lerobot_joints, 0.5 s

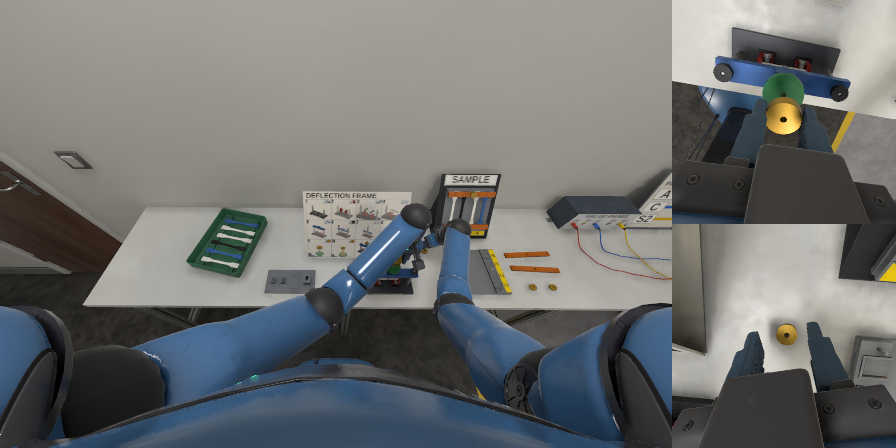R joints 23 24 61 11 -72 -40, 604 -395 56, 30 7 -95, 25 -97 0, 46. L joints -48 37 72 0 -109 48, 453 -203 219, 0 0 -100, 0 -100 0, 34. Torso joints 830. Base. Head 0 54. Camera 104 0 897, 59 0 -81, 0 -100 0
{"right_j1.pos": 23.2, "right_j2.pos": 24.4, "right_j3.pos": 61.3, "right_j4.pos": 11.2, "right_j5.pos": -71.7, "right_j6.pos": -39.8, "right_grip.pos": 49, "left_j1.pos": -48.2, "left_j2.pos": 36.8, "left_j3.pos": 71.8, "left_j4.pos": 0.3, "left_j5.pos": -108.6, "left_j6.pos": 48.2, "left_grip.pos": 36, "t1.pos": 830.1, "forward.pos": 0.0, "left.pos": 0.0, "turn_left.pos": 0.0, "pan.pos": 0.1, "tilt.pos": 54.0}

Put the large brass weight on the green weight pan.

{"right_j1.pos": 23.2, "right_j2.pos": 24.4, "right_j3.pos": 61.3, "right_j4.pos": 11.2, "right_j5.pos": -71.6, "right_j6.pos": -39.8, "right_grip.pos": 49, "left_j1.pos": -48.2, "left_j2.pos": 36.5, "left_j3.pos": 70.6, "left_j4.pos": 0.3, "left_j5.pos": -107.1, "left_j6.pos": 48.2, "left_grip.pos": 0, "t1.pos": 830.1, "forward.pos": 0.0, "left.pos": 0.0, "turn_left.pos": 0.0, "pan.pos": 0.1, "tilt.pos": 54.0}
